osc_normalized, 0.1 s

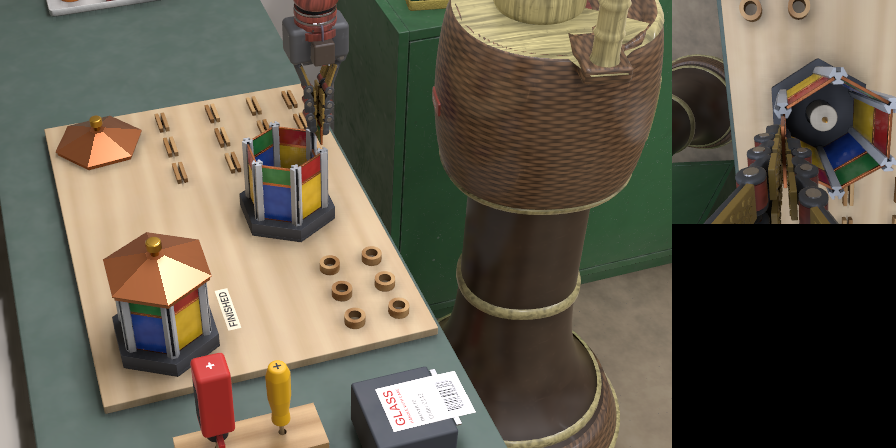R 438 213 1096, 0 0 -100, 98 20 0, 2. Base. Camera 564 1667 2111, -8 -76 -65, -99 11 0

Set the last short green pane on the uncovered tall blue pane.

[0.003, -0.003, -0.016, 0.000, 0.000, 0.000, 1.00, 0.000, 0.000, 0.000]
